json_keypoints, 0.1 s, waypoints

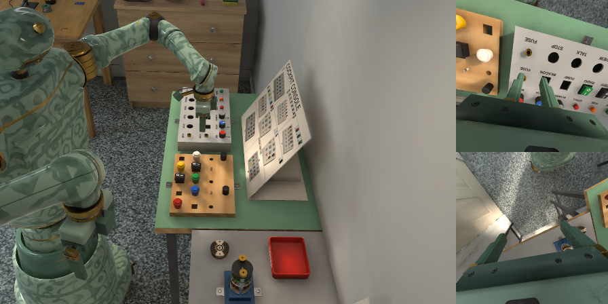R 424 -308 259, 0 0 -100, 0 100 0, 110. L 435 363 63, -1 1 -100, -28 96 2, 33. Base. Camera 763 -707 969, -15 72 -68, 96 26 5
{"right": {"points": [424.6, -308.2, 379.2, 424.4, -373.3, 259.3, 424.5, -243.3, 259.2]}, "left": {"points": [436.6, 361.6, 182.9, 427.6, 388.3, 63.3, 442.4, 337.8, 62.5]}, "base": [0.0, 0.0, 0.000]}

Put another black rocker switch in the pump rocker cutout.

{"right": {"points": [424.9, -308.6, 379.4, 424.8, -373.5, 259.4, 424.9, -243.5, 259.4]}, "left": {"points": [449.9, 288.2, 182.7, 442.2, 315.0, 63.0, 457.2, 264.6, 62.3]}, "base": [0.0, -0.4, 0.000]}
